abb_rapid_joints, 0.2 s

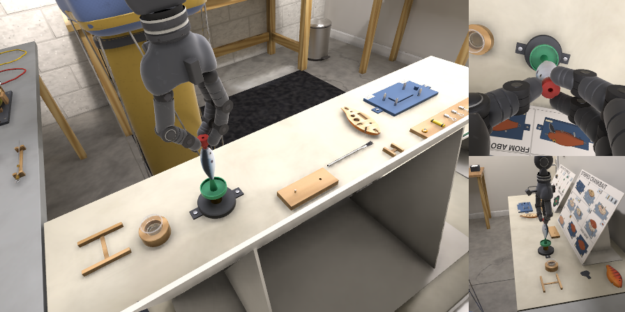R joints 102 32 -110 117 -70 3 73, 653 -86 189, -1 6 -100, -19 98 6, 7, tips 0 -16 176, 15 13 177, -15 14 178. Torso joints 827. Base. Camera 1037 -197 484, -68 30 -66, 48 87 -10
MoveAbsJ [101.5,32.2,-109.9,117.3,-70.0,3.0,73.1], vmax, fine, tool0;
g_MoveTo 6.8;
Set_thumb [0.0,-15.6,175.8];
Set_index [15.2,13.0,177.1];
Set_middle [-15.2,14.4,177.7];
Set_torso [827.2];
Set_base [0.0,0.0,0.0];

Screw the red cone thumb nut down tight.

MoveAbsJ [100.4,32.6,-108.5,118.3,-71.1,0.8,96.8], vmax, fine, tool0;
g_MoveTo 0.0;
Set_thumb [0.0,4.4,166.8];
Set_index [15.2,0.0,172.0];
Set_middle [-15.2,-4.2,169.5];
Set_torso [828.2];
Set_base [0.0,0.1,0.0];
